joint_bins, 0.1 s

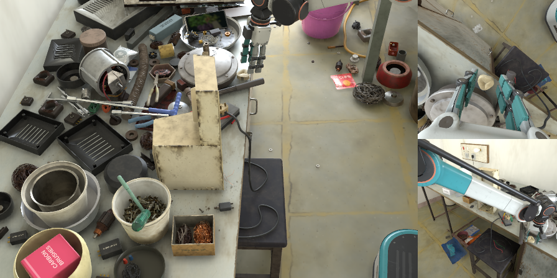R joints 28 67 121 9 85 -62, 786 -356 53, 14 10 -98, -55 83 0, 52. Torso joints 92. Camera 526 963 1114, 21 -65 -73, -96 -26 -5

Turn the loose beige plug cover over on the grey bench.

128 130 129 128 128 128 110 128
